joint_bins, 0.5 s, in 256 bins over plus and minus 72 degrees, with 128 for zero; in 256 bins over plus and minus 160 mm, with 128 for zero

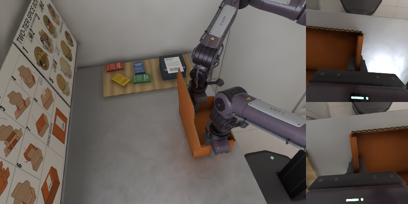R joints 101 41 -122 95 -64 5 144, 496 -229 881, 1 0 -100, 1 100 0, 9. L joints 94 6 -112 79 -69 7 163, 494 -4 886, 1 0 -100, 0 100 0, 9. Torso joints 755. Base. Camera 748 373 1653, -7 -65 -75, -99 16 -5

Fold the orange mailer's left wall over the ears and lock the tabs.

128 128 128 128 128 128 128 0 129 130 129 130 126 129 128 0 128 128 128 128
